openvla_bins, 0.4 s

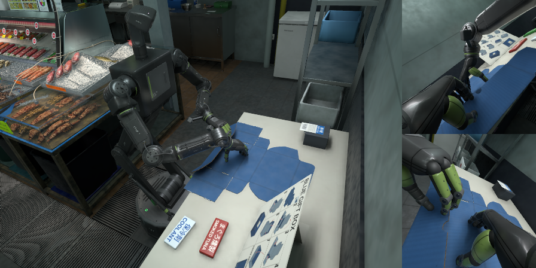R 168 111 1252, 5 75 66, 84 -39 38, 80, tips 14 0 125, 21 95 126, 3 95 125, -12 97 122, -28 98 106. L 117 36 1300, 41 91 10, -46 10 88, 26, tips 14 -23 123, 21 -60 124, 4 -67 125, -13 -62 122, -28 -61 109. Base. Camera 870, -7 -80 -60

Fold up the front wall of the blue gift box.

128 129 129 128 128 128 219 128 128 128 128 129 128 128 128 128 128 128 128 128 128 128 130 133 131 138 117 141 69 128 131 129 128 127 129 128 127 128 128 128 128 128 128 128 128 128 128
